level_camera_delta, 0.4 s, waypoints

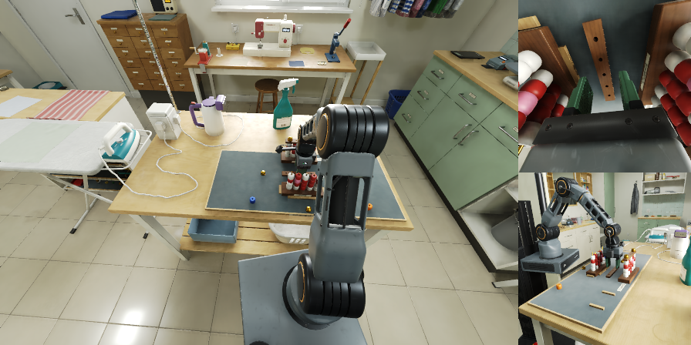R 179 615 528, 0 100 0, 3 0 100, 44. Base. Camera 672, 0 77 63, 100 0 0

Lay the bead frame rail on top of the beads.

R500529500500500500500 B500500500
